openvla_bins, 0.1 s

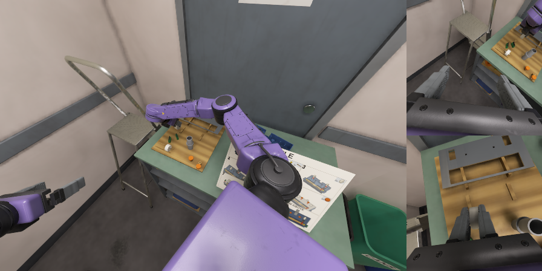R -157 -77 829, 34 14 93, 84 41 -36, 20. L -406 142 384, -11 -11 99, 99 -11 10, 94. Base. Head -49 49. Camera 710, 0 -66 -75

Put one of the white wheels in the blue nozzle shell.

145 120 130 129 129 129 0 128 128 128 128 128 128 255 128 128 128 128 128
